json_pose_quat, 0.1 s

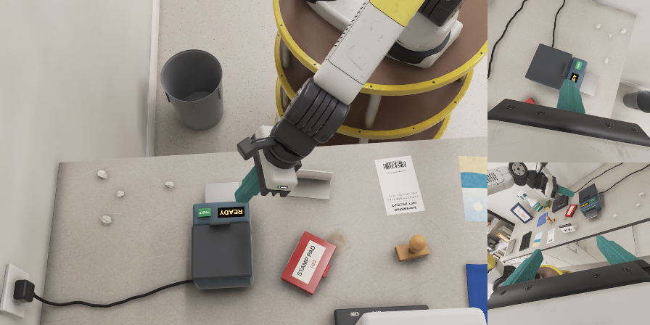R 476 -207 330, 22 81 -55, 76 -49 -42, 110. L 695 162 180, 43 -24 -87, -60 -79 -8, 0. Camera 931 465 1116, -27 -33 -90, -68 73 -6
{"right": {"position": [0.476, -0.207, 0.330], "rotation": [0.378, -0.813, -0.334, -0.290], "gripper": 0.110}, "left": {"position": [0.695, 0.162, 0.180], "rotation": [0.045, 0.913, -0.317, 0.252], "gripper": 0.000}}

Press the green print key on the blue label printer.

{"right": {"rotation": [0.378, -0.813, -0.335, -0.290]}, "left": {"position": [0.718, 0.132, 0.155], "rotation": [0.045, 0.935, -0.276, 0.221], "gripper": 0.001}}
